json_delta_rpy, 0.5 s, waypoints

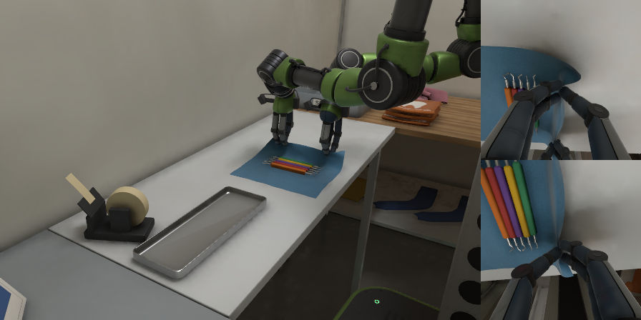R 311 44 48, 0 0 -100, 8 -100 0, 0, tips 0 -6 147, 12 6 148, -12 6 148. L 452 54 47, 0 -1 -100, 8 -100 1, 0, tips 0 6 148, 12 -6 148, -12 -6 148. Base. Camera -139 1041 470, 56 -73 -39, -79 -61 1

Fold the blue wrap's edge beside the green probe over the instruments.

{"right": {"position": {"x": -0.5, "y": 3.7, "z": 3.6}, "rotation": {"roll": 0.0, "pitch": 0.3, "yaw": 0.2}, "thumb": {"thumb_x": 0.0, "thumb_y": 15.0, "thumb_z": -7.4}, "index": {"index_x": 0.0, "index_y": -13.4, "index_z": -5.8}, "middle": {"middle_x": 0.0, "middle_y": -12.4, "middle_z": -5.5}}, "left": {"position": {"x": 0.1, "y": 4.9, "z": 4.9}, "rotation": {"roll": 0.2, "pitch": 0.1, "yaw": 0.0}, "thumb": {"thumb_x": 0.0, "thumb_y": -14.6, "thumb_z": -7.2}, "index": {"index_x": 0.0, "index_y": 11.5, "index_z": -5.0}, "middle": {"middle_x": 0.0, "middle_y": 11.5, "middle_z": -5.0}}, "base": {"forward": -0.3, "left": 0.2, "turn_left": 0.0}}
